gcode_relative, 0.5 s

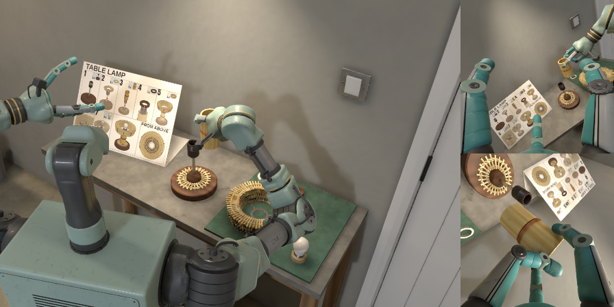R 607 -88 300, 71 45 -55, 48 28 84, 55, tips 0 28 103, 34 17 151, -36 17 152. L 430 203 463, 79 -61 -7, -61 -79 0, 142, tips 0 82 147, 71 -41 147, -71 -41 147. Base. Camera -455 -330 1034, 78 14 -61, 19 -98 3

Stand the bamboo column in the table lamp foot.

T1 G91 G1 X20.2 Y35.2 Z-1.3 A-0.2 B0.4 C0.6 S39.8
T2 G91 G1 X0.0 Y0.4 Z-0.1
